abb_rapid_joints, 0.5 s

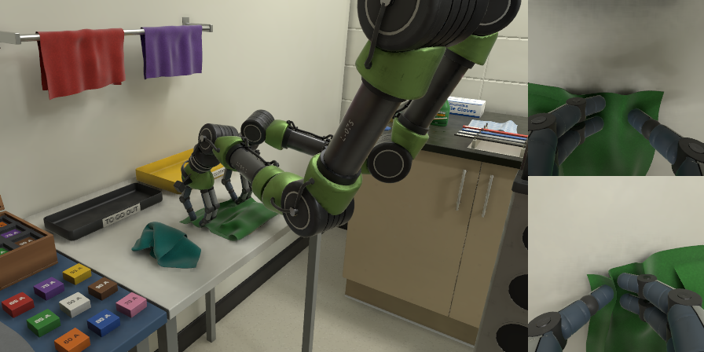R joints -14 16 86 -12 -64 -161, 624 -110 16, 0 0 -100, -100 6 0, 4, tips 0 -11 144, 12 10 145, -12 11 145. L joints -20 19 82 -14 -64 -158, 625 53 18, 0 0 -100, 100 1 0, 23, tips 0 21 146, 12 -19 147, -12 -19 147. Torso joints 660. Base. Camera -88 822 549, 52 -77 -37, -83 -56 2
T_ROB_R: MoveAbsJ [-13.8,16.3,86.2,-12.3,-63.9,-161.3], vmax, fine, tool0;
T_ROB_R: g_MoveTo 4.5;
T_ROB_R: Set_thumb [0.0,-11.2,143.7];
T_ROB_R: Set_index [11.5,10.2,145.1];
T_ROB_R: Set_middle [-11.5,10.6,145.4];
T_ROB_L: MoveAbsJ [-19.6,19.2,82.5,-14.3,-64.2,-157.8], vmax, fine, tool0;
T_ROB_L: g_MoveTo 22.5;
T_ROB_L: Set_thumb [0.0,20.5,145.8];
T_ROB_L: Set_index [11.5,-19.0,146.8];
T_ROB_L: Set_middle [-11.5,-19.3,146.8];
Set_torso [660.4];
Set_base [0.0,0.0,0.0];

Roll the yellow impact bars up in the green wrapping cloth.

T_ROB_R: MoveAbsJ [-13.8,16.3,86.0,-12.3,-63.8,-161.3], vmax, fine, tool0;
T_ROB_R: g_MoveTo 8.2;
T_ROB_R: Set_thumb [0.0,-13.2,144.7];
T_ROB_R: Set_index [11.5,12.2,146.1];
T_ROB_R: Set_middle [-11.5,12.5,146.5];
T_ROB_L: MoveAbsJ [-19.5,19.9,81.1,-14.3,-63.5,-157.7], vmax, fine, tool0;
T_ROB_L: g_MoveTo 22.2;
T_ROB_L: Set_thumb [0.0,20.3,145.8];
T_ROB_L: Set_index [11.5,-18.9,146.8];
T_ROB_L: Set_middle [-11.5,-19.2,146.9];
Set_base [-0.2,0.0,0.0];
